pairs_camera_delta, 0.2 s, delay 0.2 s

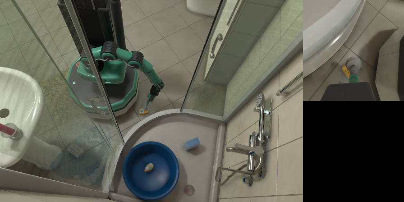R -52 58 1849, -38 66 65, -91 -39 -14, 40. Camera 1834, 2 -40 -92

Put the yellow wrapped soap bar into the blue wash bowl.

position x=+0 y=+8 z=+19
